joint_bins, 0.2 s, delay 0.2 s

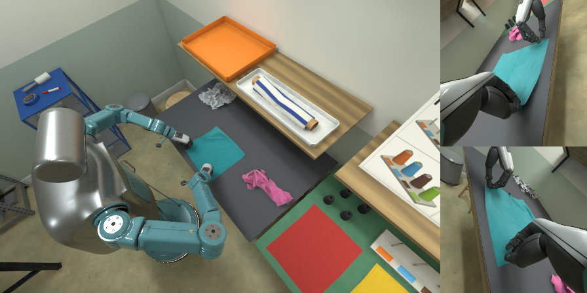R joints 80 46 -108 117 31 -43 57, 436 -114 32, 0 0 -100, 77 64 0, 6, tips 14 36 124, 22 57 127, 4 57 126. L joints 47 46 -67 116 37 -56 28, 440 121 32, 0 0 -100, -76 65 0, 0, tips 15 -44 122, 20 -54 124, 5 -52 123. Torso joints 296. Base. Camera 343 -572 1073, 21 47 -86, 79 -60 -13

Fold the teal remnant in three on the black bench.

126 129 129 128 125 130 129 83 128 128 128 128 126 127 128 128 128 128 128 128 128 128 128 128 0 128 128 128 128 128 128 128 128 128 128 128 128 128
